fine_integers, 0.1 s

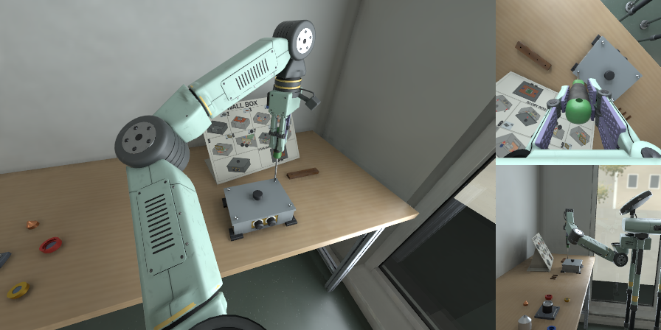R 657 -241 231, 0 0 -100, -63 78 0, 31. Base. Head -16 37. Camera 239 -23 491, 77 -21 -61, -27 -96 0
65706,-24126,23063,10448,-29620,32,3054,0,0,0,-2724,6523

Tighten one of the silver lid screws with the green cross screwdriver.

65753,-24052,22866,2463,-31302,30,0,-1,-8,0,-2709,6524
